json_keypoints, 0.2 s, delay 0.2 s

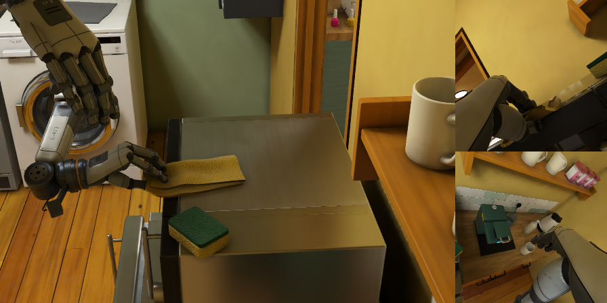R 436 43 327, 0 0 -100, 100 0 0, 96, tips 15 -12 123, 21 106 124, 4 106 125, -13 107 122, -28 104 102. L 290 282 11, 55 65 -53, -33 -41 -85, 7, tips 15 -34 126, 22 -56 127, 4 -56 126, -13 -52 122, -28 -55 110. Camera 1088 -380 700, -58 63 -52, 74 67 -2
{"right": {"points": [436.3, 42.9, 447.2, 378.3, 43.1, 327.3, 494.3, 42.9, 327.2], "thumb": [14.9, -12.0, 123.1], "index": [21.1, 105.6, 124.2], "middle": [3.9, 106.3, 125.3], "ring": [-12.6, 106.7, 121.6], "little": [-28.2, 104.3, 102.2]}, "left": {"points": [224.5, 204.0, 73.7, 285.8, 276.5, -0.9, 294.8, 287.5, 22.0], "thumb": [14.8, -34.3, 125.6], "index": [21.6, -56.3, 127.0], "middle": [3.8, -56.2, 126.2], "ring": [-12.8, -51.7, 122.0], "little": [-27.9, -54.6, 109.7]}}

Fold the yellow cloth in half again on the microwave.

{"right": {"points": [436.5, 43.1, 447.1, 378.4, 43.3, 327.1, 494.4, 43.1, 327.0]}, "left": {"points": [224.5, 203.7, 75.3, 286.9, 277.6, 3.5, 293.6, 285.8, 20.5], "thumb": [15.6, -44.6, 122.5], "index": [20.5, -48.7, 124.4], "middle": [4.4, -49.8, 124.9], "ring": [-12.7, -47.1, 121.9], "little": [-27.8, -49.5, 109.7]}}
